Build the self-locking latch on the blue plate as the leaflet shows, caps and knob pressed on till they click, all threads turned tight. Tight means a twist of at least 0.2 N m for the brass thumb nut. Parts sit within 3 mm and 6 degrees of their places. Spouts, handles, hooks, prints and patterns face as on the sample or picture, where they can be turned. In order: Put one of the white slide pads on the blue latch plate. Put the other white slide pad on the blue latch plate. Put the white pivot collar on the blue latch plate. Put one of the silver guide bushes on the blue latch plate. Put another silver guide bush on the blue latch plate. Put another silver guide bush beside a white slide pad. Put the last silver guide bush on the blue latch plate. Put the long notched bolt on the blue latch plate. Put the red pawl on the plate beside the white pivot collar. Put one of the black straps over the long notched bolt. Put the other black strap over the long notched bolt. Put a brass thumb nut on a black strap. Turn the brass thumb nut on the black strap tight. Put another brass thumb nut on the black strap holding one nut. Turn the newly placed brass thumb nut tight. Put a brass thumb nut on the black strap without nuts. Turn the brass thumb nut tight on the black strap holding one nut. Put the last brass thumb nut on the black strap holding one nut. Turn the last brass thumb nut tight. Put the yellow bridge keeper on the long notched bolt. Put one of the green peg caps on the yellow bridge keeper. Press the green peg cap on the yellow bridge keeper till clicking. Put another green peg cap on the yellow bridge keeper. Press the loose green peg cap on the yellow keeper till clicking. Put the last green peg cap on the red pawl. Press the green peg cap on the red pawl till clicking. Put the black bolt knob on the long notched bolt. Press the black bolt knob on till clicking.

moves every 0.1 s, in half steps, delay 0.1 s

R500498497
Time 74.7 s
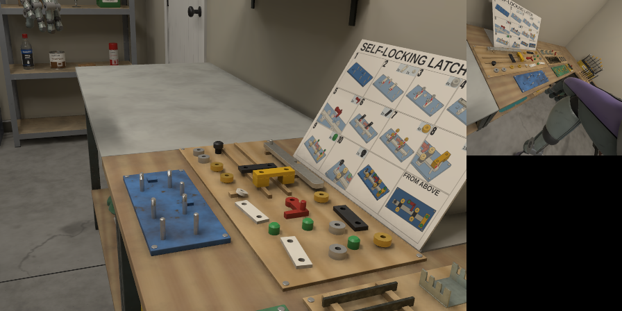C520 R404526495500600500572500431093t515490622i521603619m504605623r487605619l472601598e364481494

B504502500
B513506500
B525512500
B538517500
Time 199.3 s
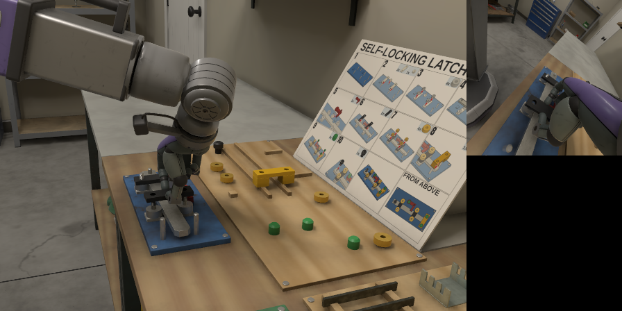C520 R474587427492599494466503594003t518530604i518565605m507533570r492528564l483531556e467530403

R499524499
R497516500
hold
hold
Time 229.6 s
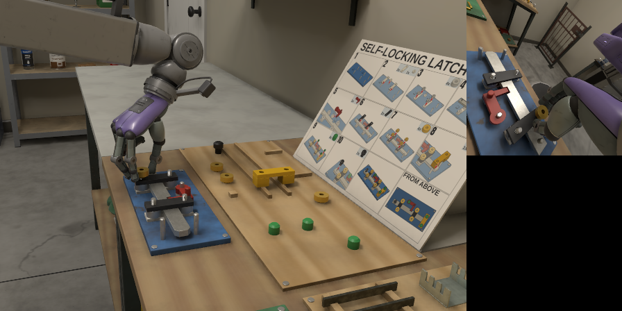C520 R459585450500600500432500426029t515525622i524569623m506569623r492530570l483531561e453529461

Rr500501507
R499498499r500500505l500501504
R499498499500498500500l500501502
R499498499500488500500l500501502
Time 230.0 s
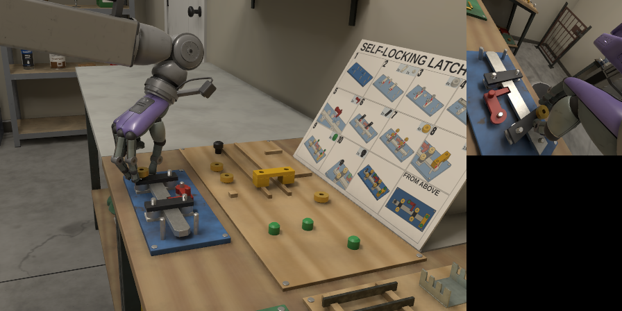C520 R459585450500600500432500426030t515525622i524570623m506570623r492531577l482532568e453529461

R499498499500474500500l500500503
R499498499500450500500l500500502
R499498499500426500500
R499498499500404500500l500500501
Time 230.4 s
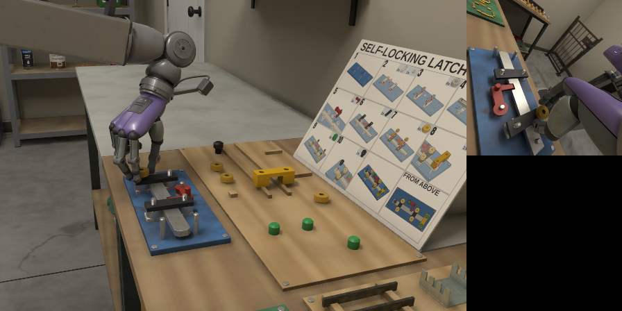C520 R459585450500600500451500413030t515525622i524570623m506570623r492531578l482532570e450529462

R499498499500390500500
R497498500501382499500
R497498500501382499500
R497498500501382499500
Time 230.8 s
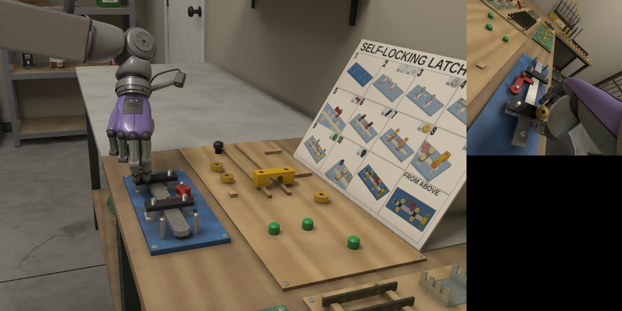C520 R459585450499600500531501405030t515525622i524570623m506570623r492531578l482532570e427528461

R499498499500380497500
R499498499500380497500
R499496499501382499500
R499498499503380500500
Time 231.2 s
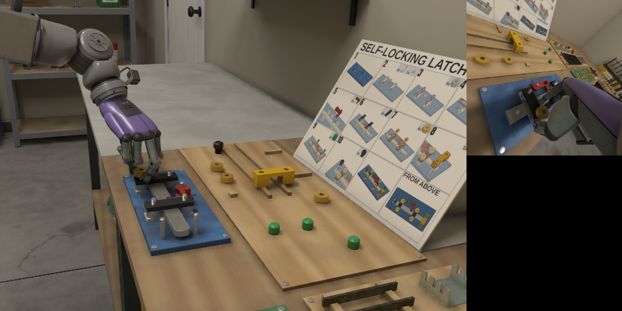C520 R459585450499600499585500447030t515525622i524570623m506570623r492531578l482532570e415528451

R497498497503382500500
R497498497503392497500
R498496496503400497500
R500496500504406498500
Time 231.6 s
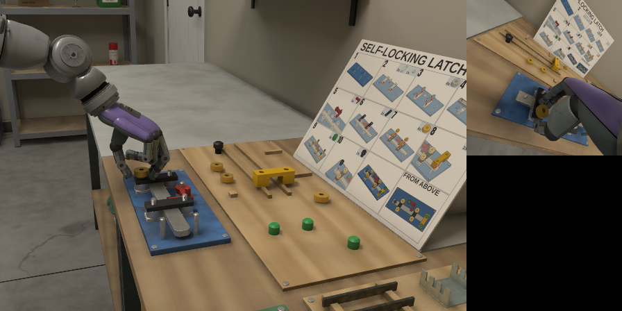C520 R458585450499600498598501519030t515525622i524570623m505570623r492531578l482532570e410527432

R500496503503406500500m502500500
R499496507503402500500m504501501
R496496510504394501500m505503501
R499496501504386501500m502502501
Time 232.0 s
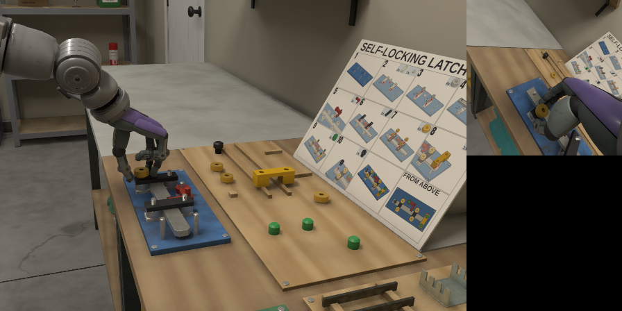C520 R458585450500600498567502574029t515525622i524570623m506569623r492531578l482532570e418527421

R500498497504382501500
R500498497503382503500m499501500
R500496500501380501500
R500496500501380501500
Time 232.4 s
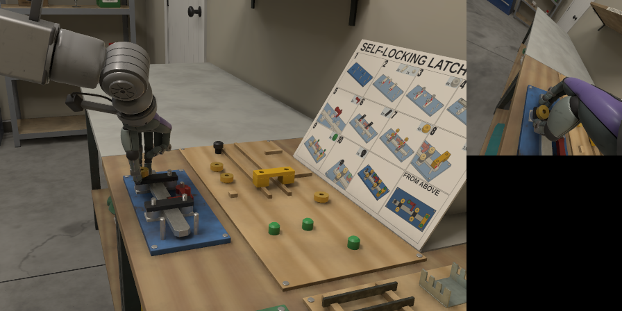C520 R458585450501600499496501600030t515525622i524570623m507570623r492531578l482532570e436528416

R500498497500382503500
R500498497499382504500
R500496497499382504500
R501496499500384503500
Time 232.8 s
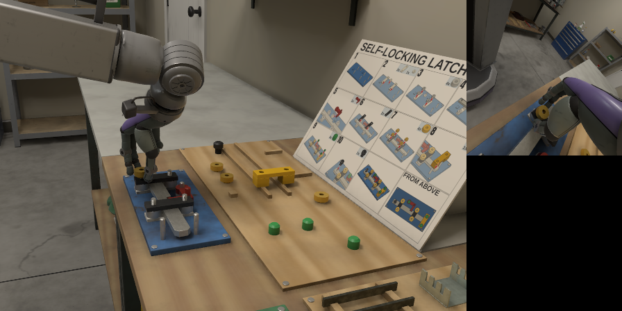C520 R458585450501600500425501567030t515525622i524570623m507570623r492531578l482532570e455528425

R500498500499396501500
R500498500499412501500t500503500i500499500m500498500
R499496499499436501500t500506500i500496500m500495500
R499496499499460501500m500495500
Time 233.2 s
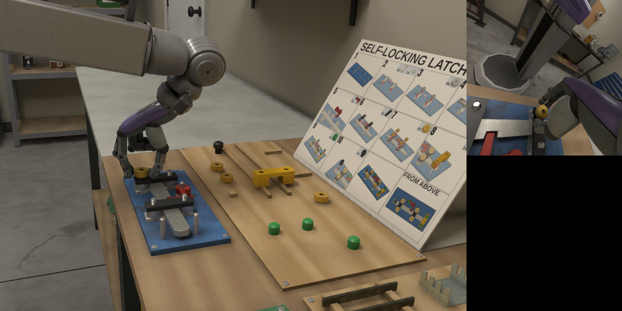C520 R458585450500600501400500502026t515527622i524569623m506569623r492531578l482532570e463529443

R499498499497480500500t500505500i500496500m500495500
Rt500501499i500497500m500498500
Rt500505498i500499500m500498499r500500499
Rt500510496i499497499m500496498r500499496l501500497
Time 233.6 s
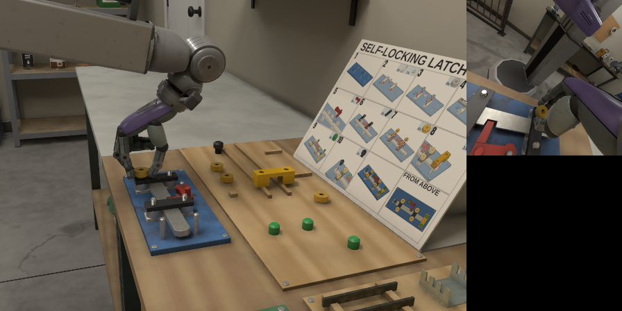C520 R458585450500600500400500493021t515529622i524565623m507565623r492531578l482532570e463529446

Rt501513496i499496499m499494498l502499496
R499498499500508500500r500499496
R499498499500518500500r500499496l502499496
R499498499500538500500t500508498i500498500m500496499r500499496l501499496
R497498497500562500500r500499496
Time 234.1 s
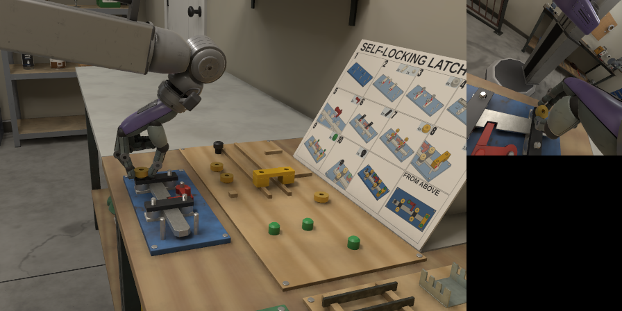C520 R459585450500600500400500499019t515530622i524564623m506565623r492530574l483531566e463529444

R497498497500586500500r500499496l501499496
R496498499501604499500m500496498r500499496l501500497
R497498500501614499500t502510497i499497499m500495498r500499496
R497498500501616499500t502511497i499496499r500499496l500500498
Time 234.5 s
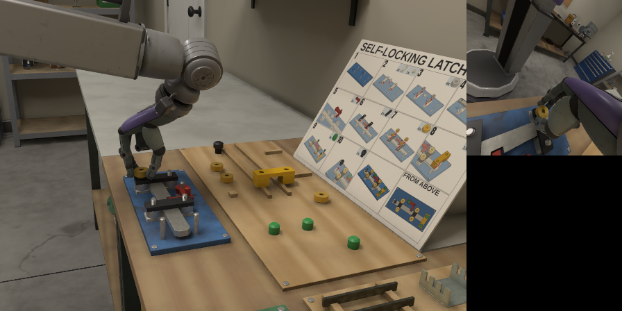C520 R458585450500600499413501549019t514530622i524564623m506565623r492529570l484530561e461529432

R497498500503618500500t502512496r500500496l500500498
R497498500501620499500
R497498500501620499500r500500497l500501499
R497498500501620499500m500495498r500500497l500501499
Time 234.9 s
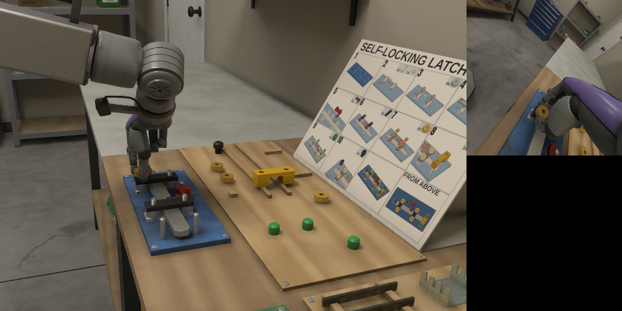C520 R458585450500600499472501596019t514530622i524564623m506564623r492528567l483530558e446528418

R499498499501620499500
R499498499500618497500
R497498500500612497500
R497498500500604497500
